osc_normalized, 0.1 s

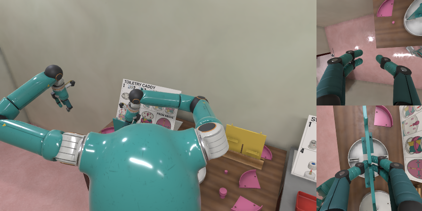R 418 100 958, 22 26 -94, 84 -55 5, 0, tips 0 -7 144, 12 8 146, -12 9 146. L 429 407 1099, 33 12 -94, -62 -72 -31, 30, tips 0 24 146, 12 -23 147, -12 -23 147. Base. Camera -600 -54 1753, 84 -1 -55, -3 -100 -3

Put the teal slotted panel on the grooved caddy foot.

[-0.002, -0.001, -0.029, 0.002, -0.004, 0.000, 1.00, 0.000, 0.000, 0.000, 0.000, 0.000, 0.000, 0.000, 0.000, 0.000, 0.000, 0.000, 0.000, 0.000, 0.000, 0.000, 0.53, 0.000, 0.000, 0.000, 0.000, 0.000, 0.000, 0.000, 0.000, 0.000, 0.000, 0.000, 0.000]
